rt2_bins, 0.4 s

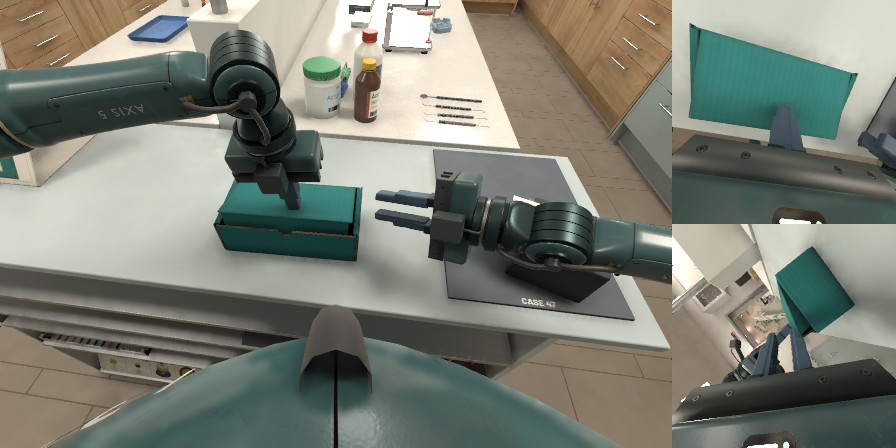R 418 -71 1019, 45 86 -24, -43 -3 -90, 18. L 441 65 1007, 17 -11 -98, -9 -99 9, 0. Base. Head 0 50. Camera 106 0 1348, 64 0 -77, 0 -100 0

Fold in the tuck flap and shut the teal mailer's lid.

0 128 128 128 128 128 128 212 126 128 114 128 128 128 255 128 128 128 128 128
